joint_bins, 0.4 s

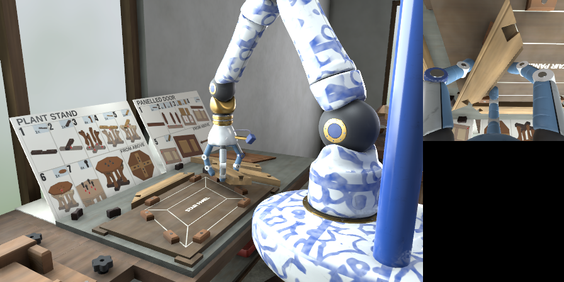R joints 12 24 -4 121 3 36 -83, 435 -99 878, 0 0 -100, 41 91 0, 58, tips 0 -43 147, 28 17 146, -29 18 146. Torso joints 515. Base. Camera -128 702 1209, 59 -78 -23, -80 -60 -1

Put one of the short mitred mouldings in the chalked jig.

122 134 132 129 125 121 128 76 128 128 128 128 128 128 128 128 128 128 128 128 128
